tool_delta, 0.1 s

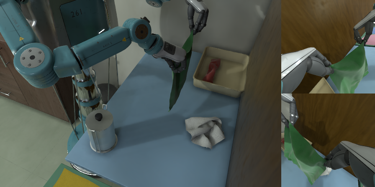R 121 472 621, 15 93 33, 96 -6 -27, 0, tips 13 44 124, 22 48 125, 4 51 125. L 217 428 804, -5 96 -29, -69 18 70, 0, tips 16 -40 125, 22 -51 126, 6 -47 124. Base. Camera 1582, 0 70 72, 100 0 0

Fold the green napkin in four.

R497504492496487499500t506526487i497483491m501491495 L490506513501494487500t502471486i497521490m499507496 B500500500
